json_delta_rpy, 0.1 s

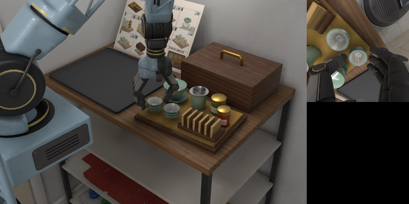R 578 108 78, -3 3 -100, -78 62 4, 64, tips 0 -44 176, 30 42 178, 0 43 178, -30 42 178. Base. Camera -198 -745 838, 56 62 -56, 73 -68 -3

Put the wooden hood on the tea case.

{"arm": {"position": {"x": -0.4, "y": 0.3, "z": 3.4}}}
